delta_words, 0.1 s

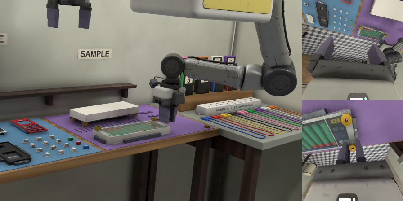R 84 354 1325, 0 100 0, 74 0 67, 18. L -224 73 1202, 0 100 0, 68 0 73, 94. Base. Camera 405, 2 22 98, 100 -9 0

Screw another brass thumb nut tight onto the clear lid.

R down 1 tipaway 0 close 18 B500500500
